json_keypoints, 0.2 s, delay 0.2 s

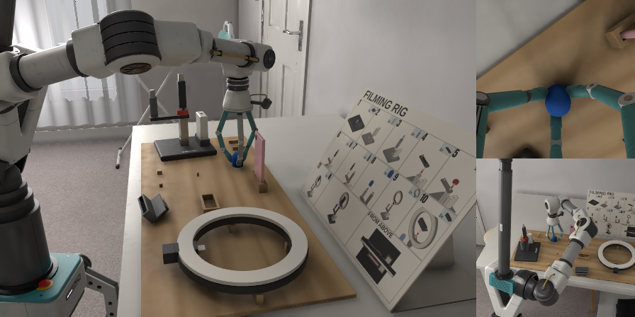R 669 56 29, 0 0 -100, -76 -65 0, 24, tips 0 -16 199, 17 11 200, -16 10 199. Base. Camera 707 -1001 476, -3 92 -39, 100 4 0
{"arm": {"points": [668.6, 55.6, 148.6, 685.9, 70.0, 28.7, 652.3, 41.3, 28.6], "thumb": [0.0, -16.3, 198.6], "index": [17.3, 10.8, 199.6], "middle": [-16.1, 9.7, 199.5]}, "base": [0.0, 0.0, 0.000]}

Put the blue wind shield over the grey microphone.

{"arm": {"points": [649.6, 61.7, 192.5, 661.1, 71.2, 72.6, 638.7, 52.5, 72.5], "thumb": [0.0, -1.7, 193.9], "index": [-3.7, -2.2, 190.6], "middle": [4.9, -2.2, 190.5]}, "base": [0.0, 0.1, 0.000]}
